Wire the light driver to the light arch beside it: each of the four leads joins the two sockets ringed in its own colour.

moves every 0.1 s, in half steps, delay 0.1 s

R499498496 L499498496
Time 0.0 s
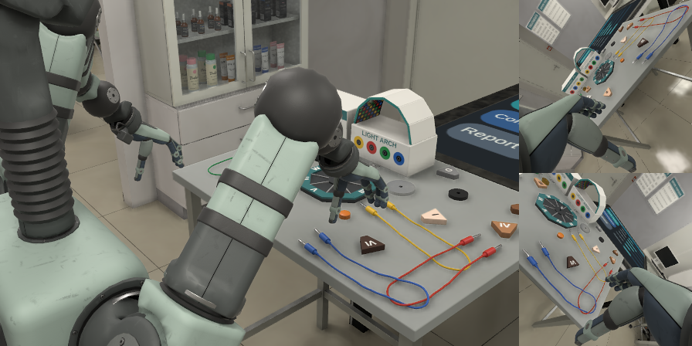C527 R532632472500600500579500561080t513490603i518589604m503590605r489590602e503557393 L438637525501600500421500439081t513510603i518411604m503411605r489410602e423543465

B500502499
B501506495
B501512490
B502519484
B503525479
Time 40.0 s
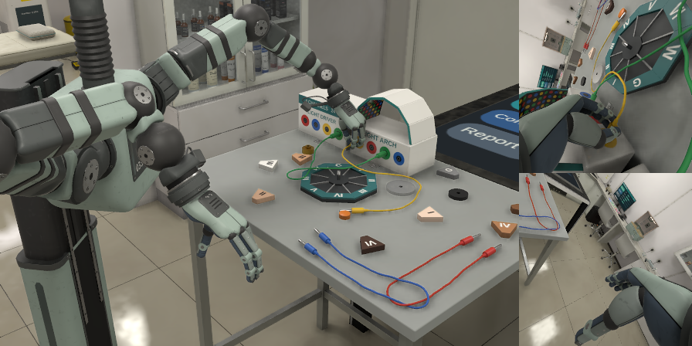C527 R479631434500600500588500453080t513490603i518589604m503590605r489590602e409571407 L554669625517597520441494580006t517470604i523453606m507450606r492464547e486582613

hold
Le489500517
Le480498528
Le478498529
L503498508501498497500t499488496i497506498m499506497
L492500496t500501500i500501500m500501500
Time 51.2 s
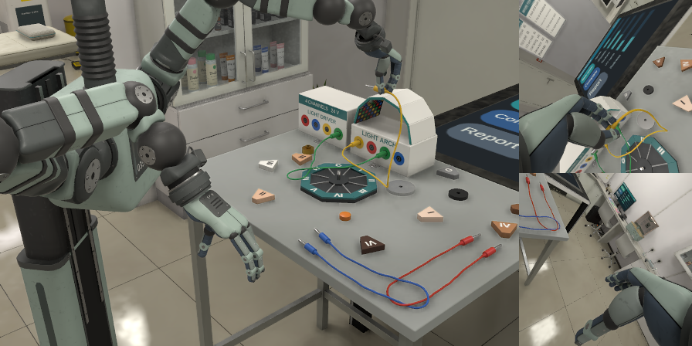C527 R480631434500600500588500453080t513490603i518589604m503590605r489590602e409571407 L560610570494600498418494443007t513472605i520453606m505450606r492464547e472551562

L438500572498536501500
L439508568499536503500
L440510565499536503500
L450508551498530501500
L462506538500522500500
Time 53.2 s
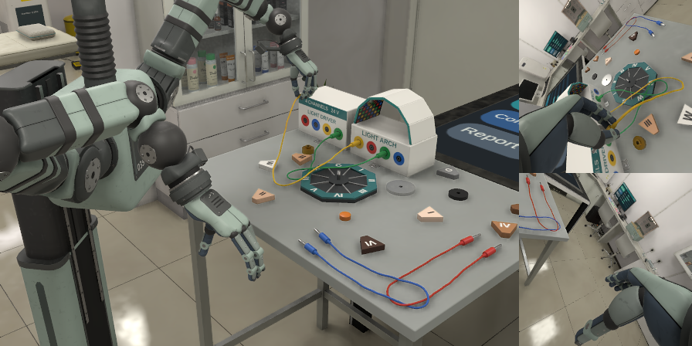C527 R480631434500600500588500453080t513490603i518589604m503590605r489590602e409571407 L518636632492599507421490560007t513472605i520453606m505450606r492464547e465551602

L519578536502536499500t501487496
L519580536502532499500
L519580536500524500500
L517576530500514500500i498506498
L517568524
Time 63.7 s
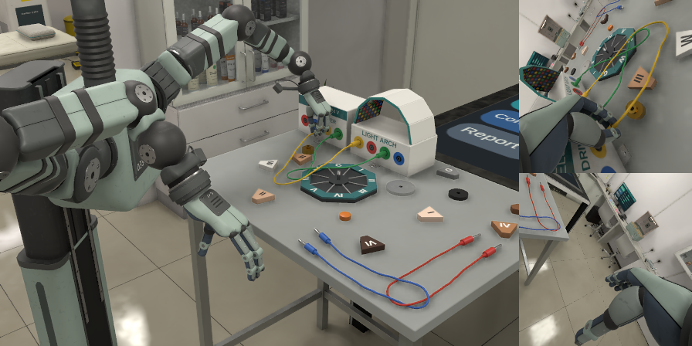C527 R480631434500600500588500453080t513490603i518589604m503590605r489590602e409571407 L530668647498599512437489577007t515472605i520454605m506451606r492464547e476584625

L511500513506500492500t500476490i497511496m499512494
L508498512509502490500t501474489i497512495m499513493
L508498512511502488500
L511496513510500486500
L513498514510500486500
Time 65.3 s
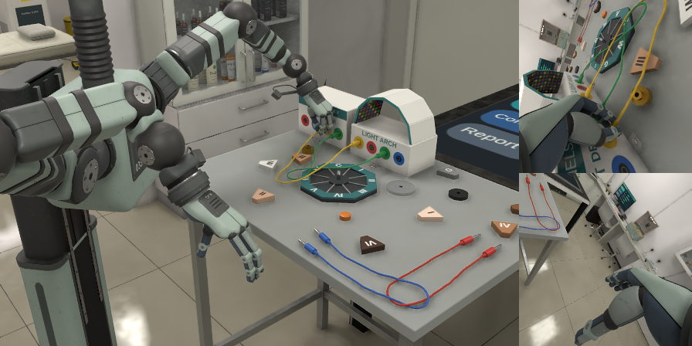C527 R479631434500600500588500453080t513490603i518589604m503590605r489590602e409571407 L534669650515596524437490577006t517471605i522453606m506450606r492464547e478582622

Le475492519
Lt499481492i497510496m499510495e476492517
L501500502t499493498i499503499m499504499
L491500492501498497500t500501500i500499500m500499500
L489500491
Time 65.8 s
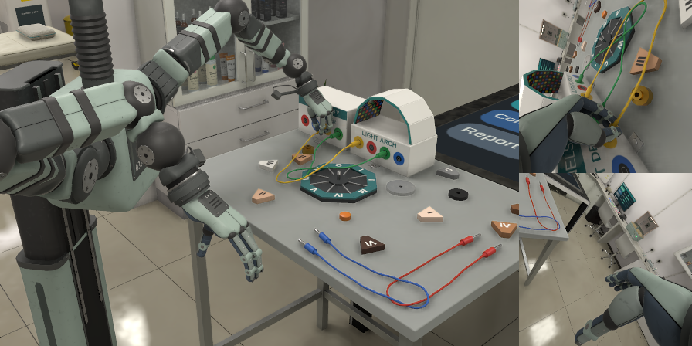C527 R479631434500600500588500453080t513490603i518589604m503590605r489590602e409571407 L533668650515596524437490577007t517471605i522453606m506450606r492464547e473579625

L488494489i500498500
L481476483t500501500m500499500
L476464468500498500500t500503500i500496500m500497500
L479466439498488501500t498506500i499492500m500494500r500501503
L485476414496474501500t497506499i499491499m499493499r500501504e497438442
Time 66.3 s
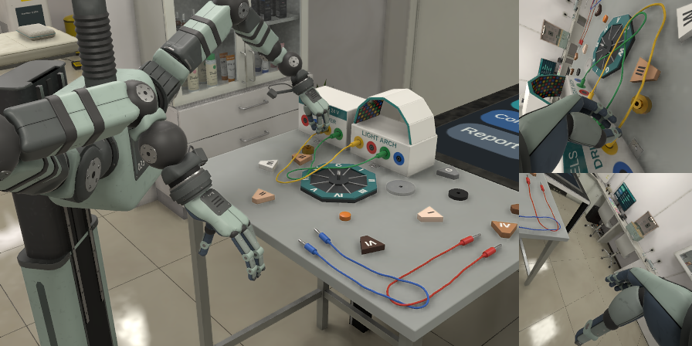C527 R480631435500600500588500453080t513490603i518589604m503590605r489590602e409571407 L530665646515596524436491576011t517473605i522451606m506448606r492464547e472572621

L490486398495468504500t497504499m499496499r500501504
L491490393492468503500t497502500i499497500r500501505
L493494393492466503500t498501500
L496494396492466503500r500501503
L509494397492466501500
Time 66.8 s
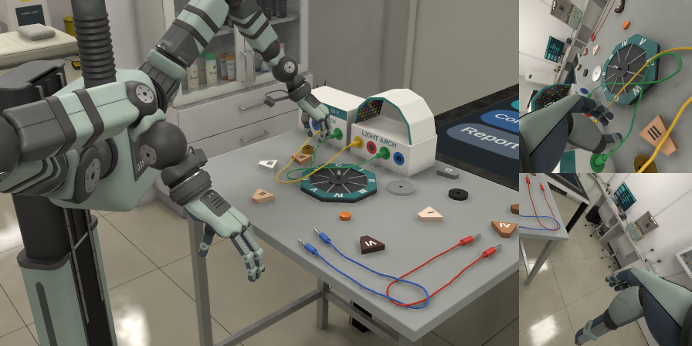C527 R480631434500600500588500453080t513490603i518589604m503590605r489590602e409571407 L527661620507597522418493556024t513479605i520442605m505443605r492466554e472557604

L522494399491466499500r500500501
L531498400494466500500
L535498399494466500500
L533498398493468498500
L524500397491470499500
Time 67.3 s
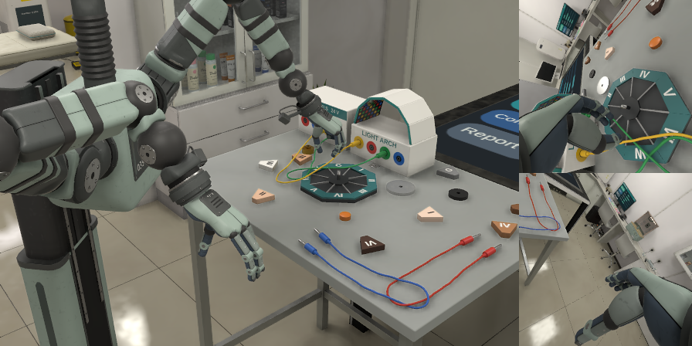C527 R480631434500600500588500453080t513490603i518589604m503590605r489590602e409571407 L533661592500598517404495529023t513479605i520442606m505443605r492466555e476553581

L512500394491470499500
L501502394493470498500
L491504395494470496500e485508414
L483506396494470496500e484508436
L474504399493470498500e486506458
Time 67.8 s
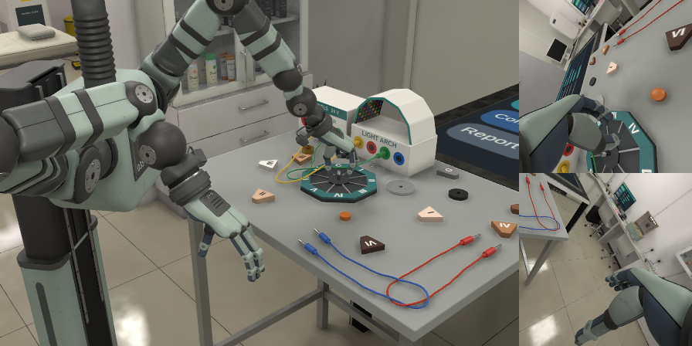C527 R480631434500600500588500453080t513490603i518589604m503590605r489590602e409571407 L536662564497599511400497502023t513479605i520442606m505443605r492466555e474554557

L467504404492470496500e492506471
L457506407492468496500e498510475
L450506409494466496500e504516473
L456506416494468496500e509522471
L468504424494472496500e516528471
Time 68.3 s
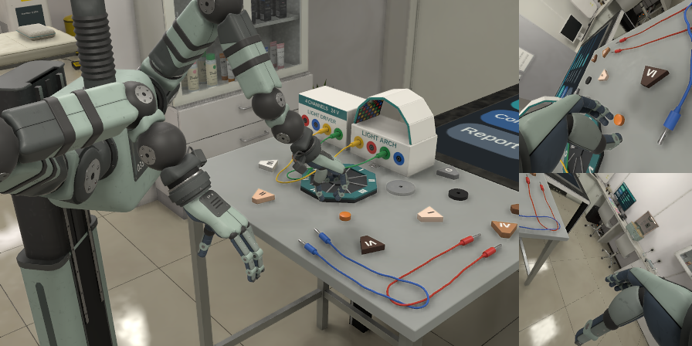C527 R480631434500600500588500453080t513490603i518589604m503590605r489590602e409571407 L527663537498600505404499473023t513479605i520442606m505443605r492466555e472556548

L482504443497478497500e519528481
L491502463497486499500e518526490
L498502482497494499500e515516499
L499500496e511510502
L498498501e507506502
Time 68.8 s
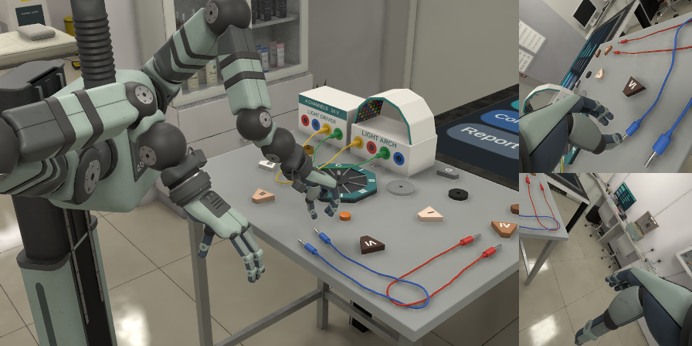C527 R480631434500600500588500453080t513490603i518589604m503590605r489590602e409571407 L523664523500600501410500457023t513479605i520442606m505443605r492466555e476562544

L499498503500500500500e504504501
hold
hold
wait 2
L498500505
L498500507
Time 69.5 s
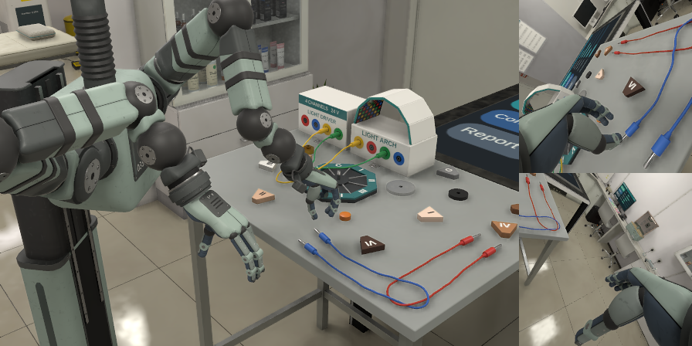C527 R480631434500600500588500453080t513490603i518589604m503590605r489590602e409571407 L523664523500600501410500457023t513479605i520442606m505443605r492466555e477563544

hold
hold
L504514499
L509530495501500502500e525534493
L510542492e534546495
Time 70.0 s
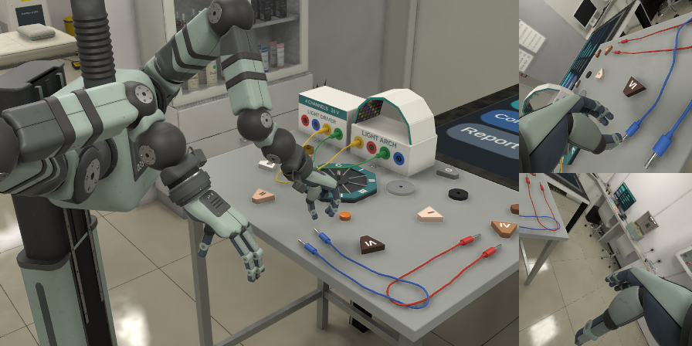C527 R480631434500600500588500453080t513490603i518589604m503590605r489590602e409571407 L523666523500600501410500457023t513479605i520442606m505443605r492466555e478564544

L508546493501498502500e528546490
L506542492e520540485
L503532490e518536490
L501522491e518532496
L501516496e515524499
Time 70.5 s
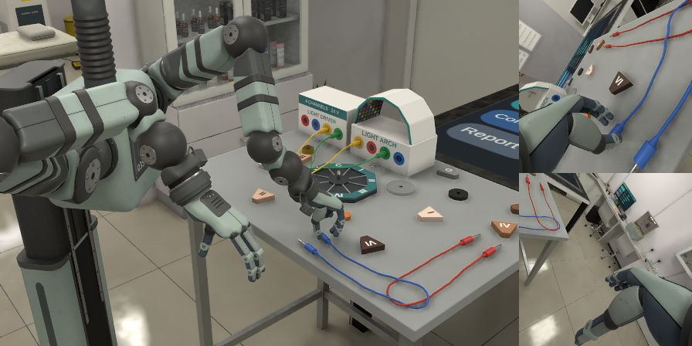C527 R480631434500600500588500453080t513490603i518589604m503590605r489590602e409571407 L525676520498600502410499456023t513479605i520442606m505443605r492466555e484574542

L501508497e508514499
L500504500
hold
hold
L498502501t500496500i500504500m500503500
L499502498t500495500i500505500m500505500
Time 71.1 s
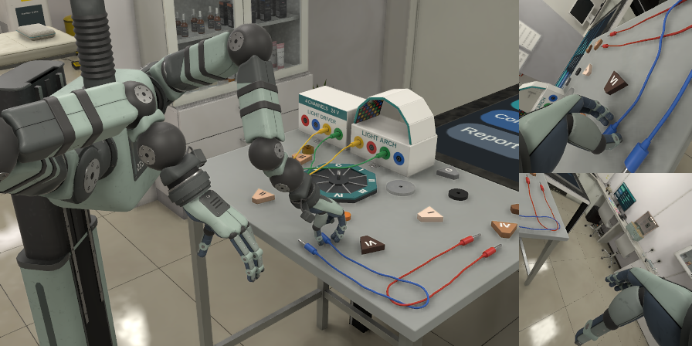C527 R480631434500600500588500453080t513490603i518589604m503590605r489590602e409571407 L526679519499600502410500456023t513479605i520443605m505443605r492466555e486578542

Li500506500
Lt500495500i500506500m500505500
Lt500495500i500506500m500505500
Li500506500m500505500
Lt499500500i500507500m500501500
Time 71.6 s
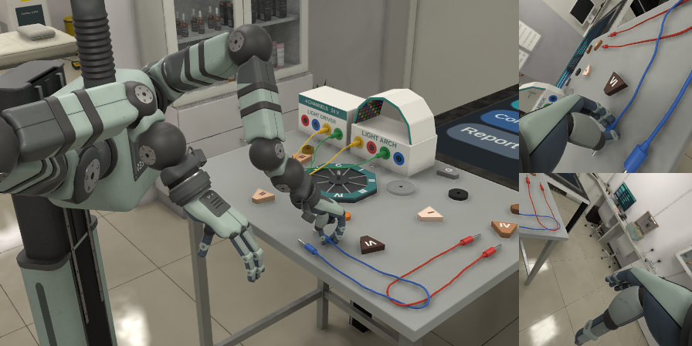C527 R480631434500600500588500453080t513490603i518589604m503590605r489590602e409571407 L526679519499600502410500456011t513473605i520449606m505449605r492466555e486578541

Lt500498499i500504499m500501499
Lt500492498i499505498m500504498
Lt501487497i499506497m500506498r500500497
Lt501485495i498507497m500507497
L496500501t501486496
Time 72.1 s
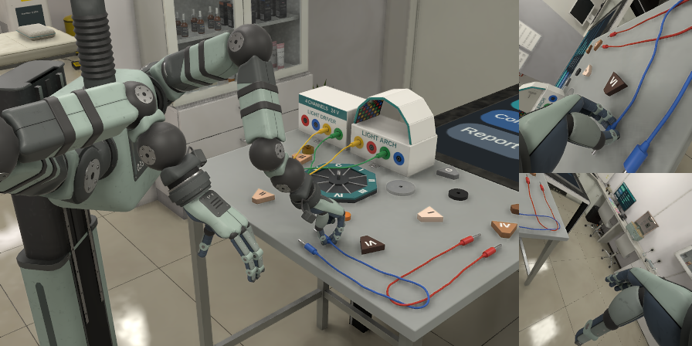C527 R480631434500600500588500453080t513490603i518589604m503590605r489590602e409571407 L526679519499600502410500456008t512472605i520453606m505450605r492466555e486578541

L496484501r500500498
L498464501500502500500r500500498
L503442497500506500500r500500498
L508424491500510500500
L513410483500516500500r500500498
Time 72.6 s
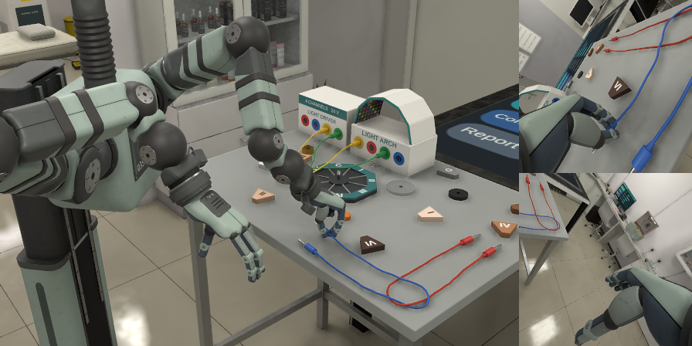C527 R480631434500600500588500453080t513490603i518589604m503590605r489590602e409571407 L527672518498600502409499458007t512472605i520453606m506450605r492466551e484573543

L517400477501524502500
L519396475499528503500
L519396476498528501500r500499498
L520396478498528501500
L519396483500528500500
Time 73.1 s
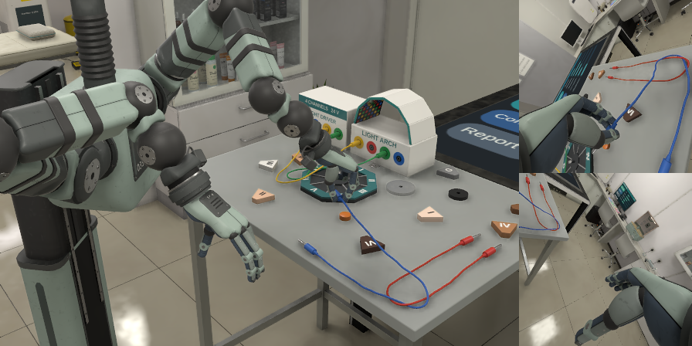C527 R480631434500600500588500453080t513490603i518589604m503590605r489590602e409571407 L531646512498600502402499478007t512472605i520453606m506450605r492466549e476558551

L525396498500528500500
L527400518500528500500r499499499
L530418551498528501500
L529440579499530503500
L526468599501530502500
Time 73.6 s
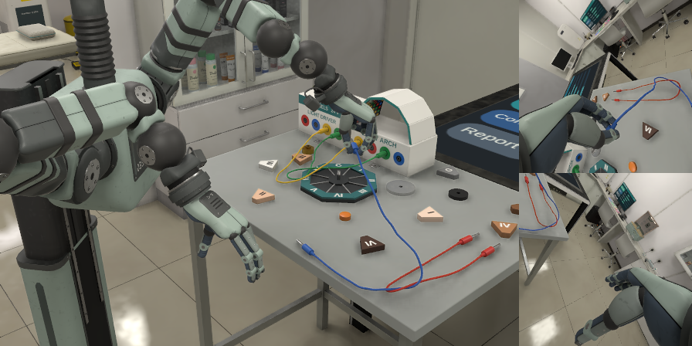C527 R480631434500600500588500453080t513490603i518589604m503590605r489590602e409571407 L538620513498600503400498504007t512472605i520453606m506450605r491464547e469549563

L524488606500528500500
L520500607500528500500e504510602
L518506608500528500500e503518601
L518510608500528500500e500522591
L519516605500528500500e498526581
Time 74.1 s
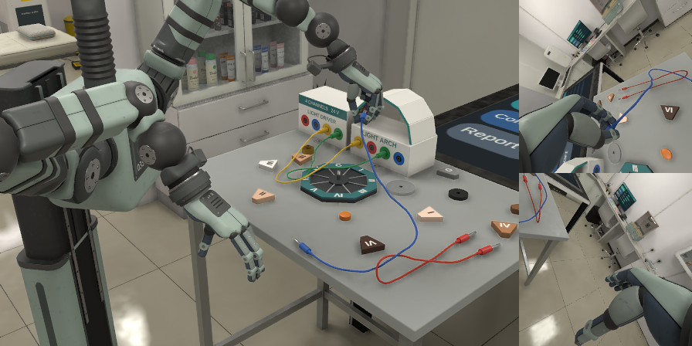C527 R480631434500600500588500453080t513490603i518589604m503590605r489590602e409571407 L545616541498600503405498531007t512472605i520453606m506450605r491464547e469549590

L521524605501528502500e504534573
L524532600501528502500
L528546594500528500500
L529558585502528499500
L531572572502528499500
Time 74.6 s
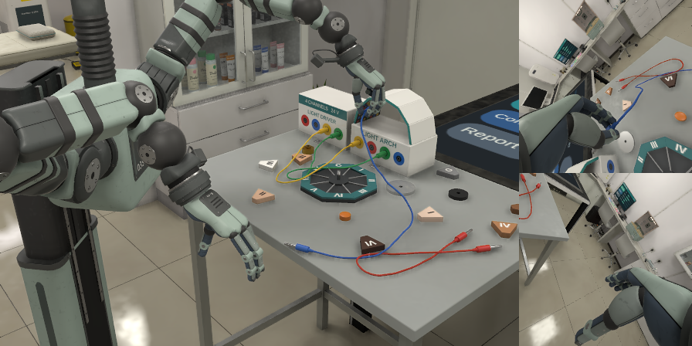C527 R480631434500600500588500453080t513490603i518589604m503590605r489590602e409571407 L552624568499600503416497554007t512472605i520453606m506450605r491464547e469558609

L533580558500528500500
L531588548500530500500
L531592542500528500500
L530594538500524500500
L529590535500520500500
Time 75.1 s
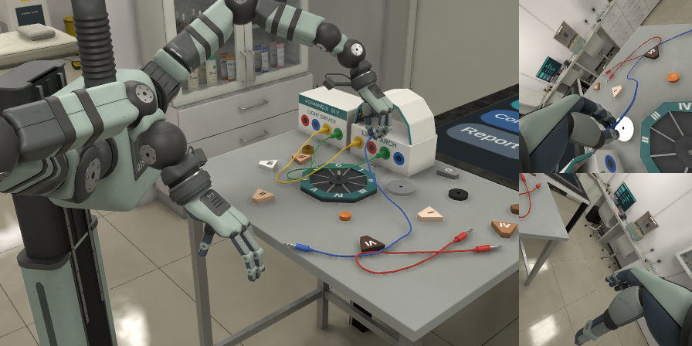C527 R480631434500600500588500453080t513490603i518589604m503590605r489590602e409571407 L561646583499600504433497574007t512472605i520453606m506450605r491464547e480573613

L524580528501512497500
L520568521
L513548513
L506532506500500500500
L503516501
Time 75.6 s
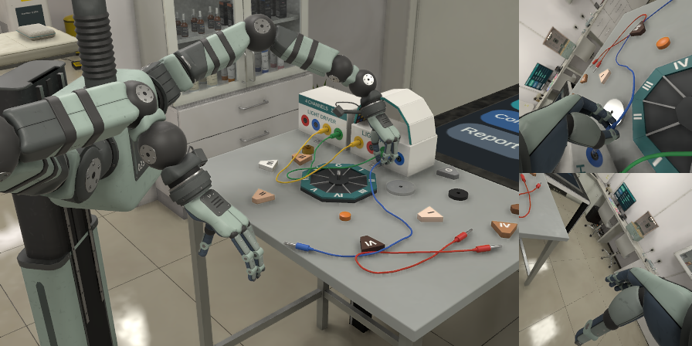C527 R480631434500600500588500453080t513490603i518589604m503590605r489590602e409571407 L568667591500600504441497581007t512472605i520453606m506450605r491464547e489588612

L500506500
hold
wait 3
L496498499
L497498497
hold
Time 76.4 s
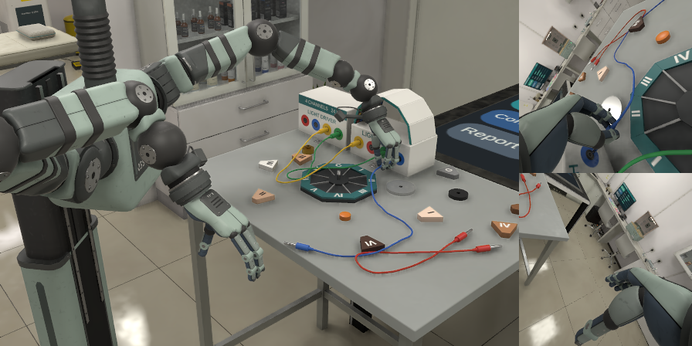C527 R480631434500600500588500453080t513490603i518589604m503590605r489590602e409571407 L568669591500600504441497581007t512472605i520453606m506450605r491464547e490590611

hold
hold
L498496501499502498500
L499494503
L502494506501502496500
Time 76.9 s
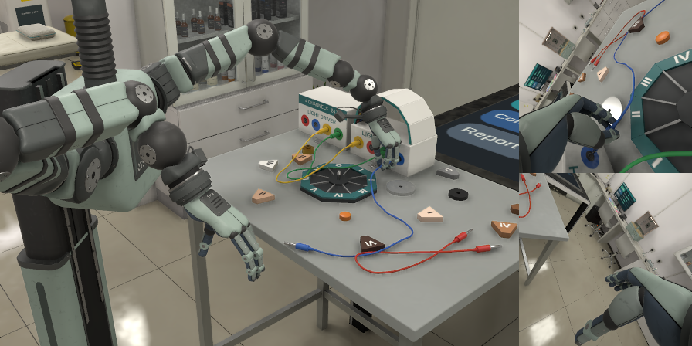C527 R480631434500600500588500453080t513490603i518589604m503590605r489590602e409571407 L568669590501600504441497581007t512472605i520453606m506450605r491464547e490590611

L504496505
L504498505
L504500505
L504500505500502500500
L504498505
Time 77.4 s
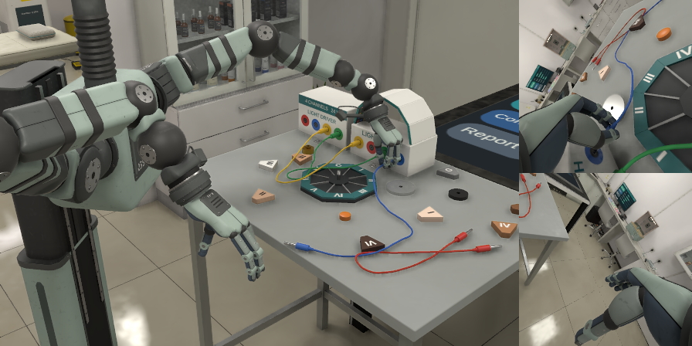C527 R480631434500600500588500453080t513490603i518589604m503590605r489590602e409571407 L570669592502600504442498581007t512472605i520453606m506450605r491464547e490591611

L503498503
L501498502
hold
hold
L499498503t502481493i498509496m499509496
L504498505502498499500t503476490i498512495m499512495
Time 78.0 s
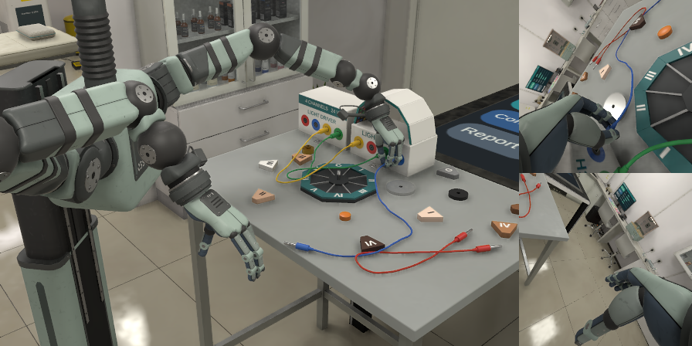C527 R480631434500600500588500453080t513490603i518589604m503590605r489590602e409571407 L571669593502600504443498582007t512472605i520453606m506450605r491464547e491592610

L507498508
L508498510501500497500
L508498512502500495500
L508498512506500492500
L506498513509500489500
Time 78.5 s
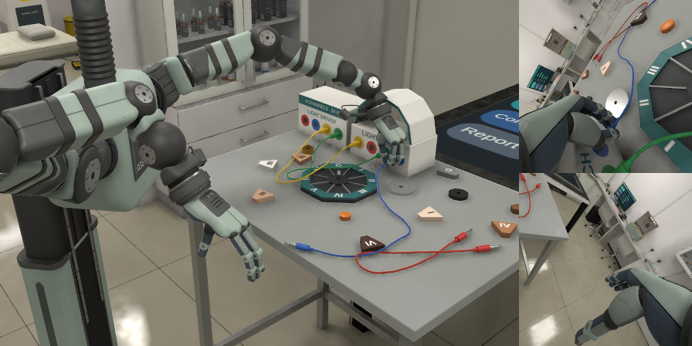C527 R480631434500600500588500453080t513490603i518589604m503590605r489590602e409571407 L573669595504600506442497582006t513471605i521454605m507450606r491464547e492594610

L509498514512500485500
L512498515512500485500
L512498517510500486500
L512498517510498486500
L512498517509498489500
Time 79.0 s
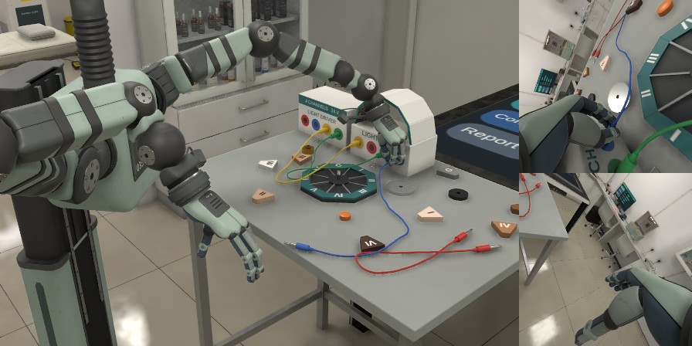C527 R480631434500600500588500453080t513490603i518589604m503590605r489590602e409571407 L575669596515598515443497582006t515471605i521453606m507450606r491464547e491591610

L512498515506500492500
hold
L509498514
hold
hold
L499498503t498479492i496511496m498511495r500500501
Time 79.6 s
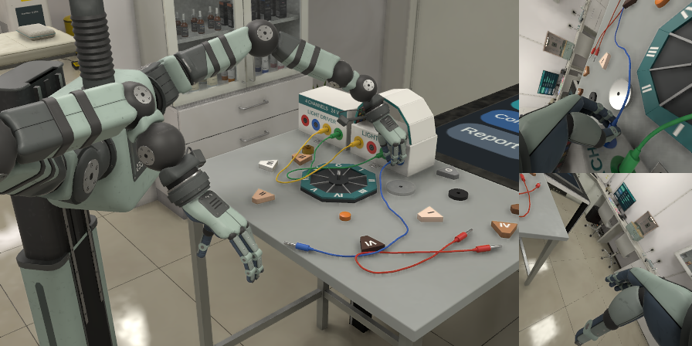C527 R479631434500600500588500453080t513490603i518589604m503590605r489590602e409571407 L576669597519597518443496582006t517470605i522453606m507450606r491464547e491590610

L490498495501496497500t497490496i498503498m498504497r501501504
L487498494t497503499i498494499m499496498r501502506
L487492492t497508500i500490500m500493499r500501505
L478476484t498509500i500490500m500493500r500501505
L471464476499498498500i500493500
